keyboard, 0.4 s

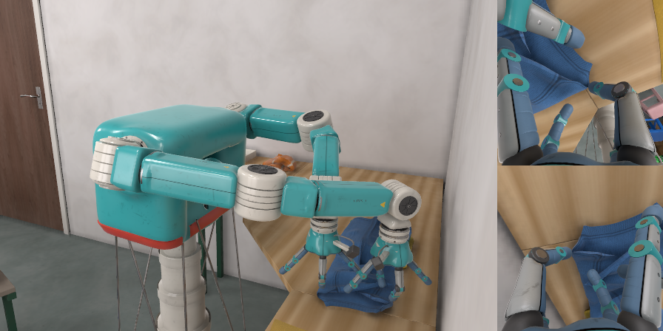R 307 513 789, 1 100 3, -14 -3 99, 35, tips 0 -24 123, 92 0 112, 0 24 123, -94 0 110. L 171 511 834, 3 100 3, -18 4 -98, 34, tips 0 24 123, 94 0 110, 0 -24 123, -92 0 112. Base. Camera 564, 0 28 96, 100 0 0

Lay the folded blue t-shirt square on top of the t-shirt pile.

R> d1 f20 i2 l1 z2 ring -1 0 0 L> d1 f17 s2 i1 l1
